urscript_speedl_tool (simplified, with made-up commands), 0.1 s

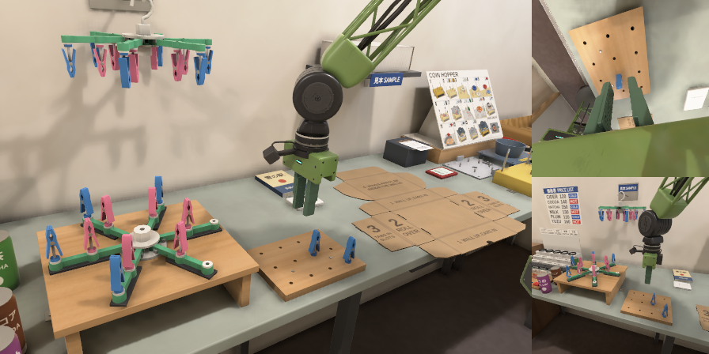R 100 372 698, 0 100 0, -54 0 84, 25. Base. Camera 497, 3 40 92, 100 -7 0

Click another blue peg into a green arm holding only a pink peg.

speedl(in_tool([-0.086, -0.029, 0.112, 0.00, 0.00, 0.00]), a=5)
rq_move(194)
set_base([0.000, 0.000, 0.00])
